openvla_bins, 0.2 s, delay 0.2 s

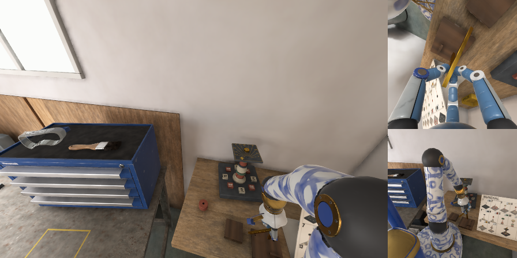R 314 405 555, 22 86 46, 27 -51 82, 1, tips 0 -14 146, 3 4 145, -4 4 144. Base. Camera 771, 0 -85 -53

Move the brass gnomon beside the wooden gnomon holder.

144 131 133 124 125 136 3 128 128 128 128 128 128 128 128 128 128 128 128
